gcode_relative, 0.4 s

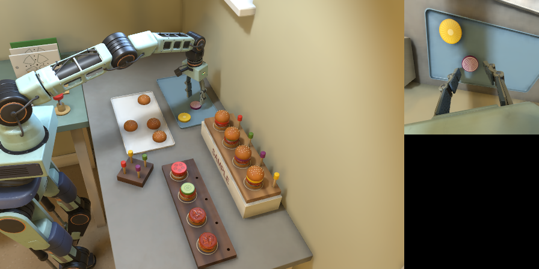R 647 354 57, 6 5 -100, -63 78 0, 66. Base. Camera 426 -918 1044, 15 71 -69, 99 -16 4

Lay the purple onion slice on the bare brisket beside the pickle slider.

G91 G1 X0.6 Y-4.1 Z0.0
